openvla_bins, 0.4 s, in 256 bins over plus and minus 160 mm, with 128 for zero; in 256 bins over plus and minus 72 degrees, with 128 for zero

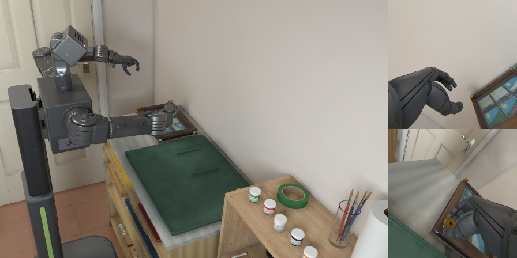R -175 12 2056, -6 85 52, -45 -49 75, 18, tips 13 23 105, 20 53 105, 5 54 105, -8 36 47, -18 35 42. L -319 -303 2073, 31 68 67, -80 56 -20, 33, tips 13 -16 104, 20 -62 106, 5 -62 105, -8 -34 56, -18 -33 50. Base. Camera 2000, 6 -85 -52

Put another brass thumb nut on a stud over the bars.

128 131 129 128 128 128 12 128 128 128 128 128 128 128 128 128 128 128 128 128 128 128 128 128 128 128 128 128 106 128 128 128 128 128 128 128 128 128 128 128 128 128 128 128 128 128 128
